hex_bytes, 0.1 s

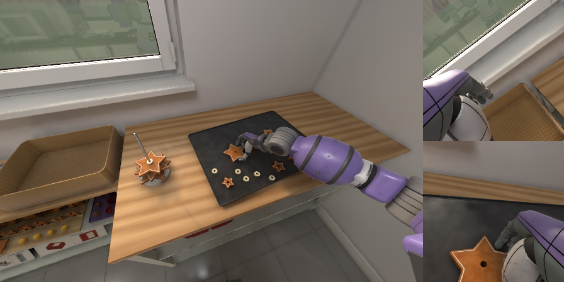R 120 490 397, -41 91 -2, -5 0 100, 45, tips 14 6 121, 15 88 122, 7 44 74, -10 40 66. L -491 163 239, 0 100 0, 29 0 -96, 96, tips 15 12 123, 21 -106 124, 4 -106 125, -13 -107 122. Base. Camera 508, 0 73 68, 100 0 0

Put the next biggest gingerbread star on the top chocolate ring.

7FB7FD82580080080099E80080D7DA800800800800800800800800800800800800800800800000800800800800800800800800800800800800800800800
